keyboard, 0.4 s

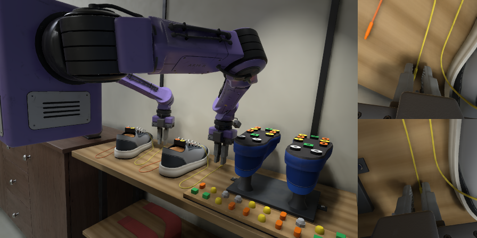R 171 288 794, -1 100 -1, -79 0 62, 16. L -62 288 999, 0 100 0, -97 0 23, 16. Base. Camera 1124, 1 17 98, 100 -5 0

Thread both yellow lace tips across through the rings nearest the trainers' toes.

R> f2 L> f2 e1
